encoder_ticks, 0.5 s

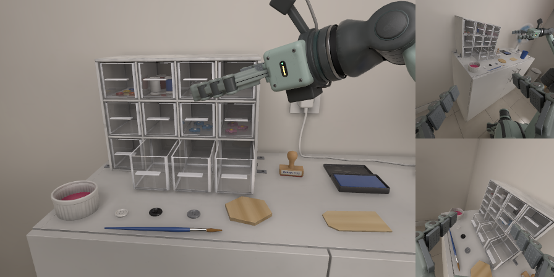R joints 94 138 -48 122 136 -57 157, 313 -475 272, 95 16 -27, 19 -98 11, 116. L joints 58 30 -12 115 -74 85 12, 465 37 204, 7 -95 -32, -90 -20 40, 116. Torso joints 168. Camera -42 -172 339, 75 -58 -33, -62 -79 -2
3120,3623,1501,3441,3591,1399,3834,116,2704,2394,1911,3355,1203,3014,2183,116,168

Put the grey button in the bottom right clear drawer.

3143,3601,1505,3438,3559,1369,3725,76,2704,2394,1911,3355,1203,3013,2183,116,168
